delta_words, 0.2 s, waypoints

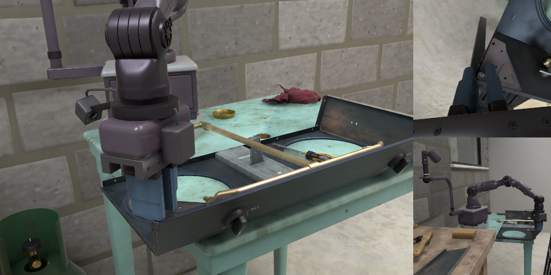R -67 210 405, 0 100 -1, 46 0 89, 14. Camera 307, -1 32 95, 100 4 0

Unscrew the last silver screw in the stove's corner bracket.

R left 1 down 3 tipaway 0
